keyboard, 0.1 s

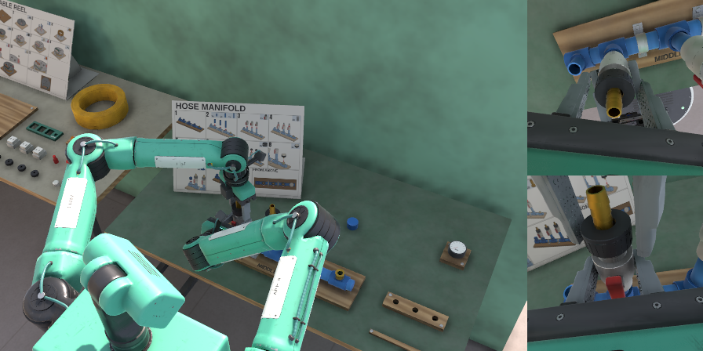R -128 1311 1114, 45 34 83, 88 0 -48, 41. L -126 1267 1115, -1 100 0, 58 0 -82, 56. Base. Camera 1443, -3 71 70, 100 5 0

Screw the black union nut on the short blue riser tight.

R> x9 L> w1 q11
